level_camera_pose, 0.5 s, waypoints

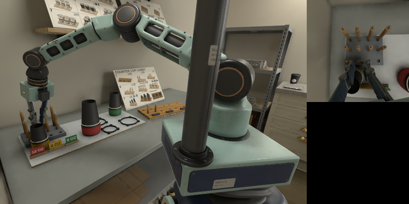R -484 326 647, -27 95 15, 49 0 87, 21. Camera 445, 1 33 95, 100 -4 0
R379581412473595515549500587021

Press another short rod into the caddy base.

R376587413473595516550500587020
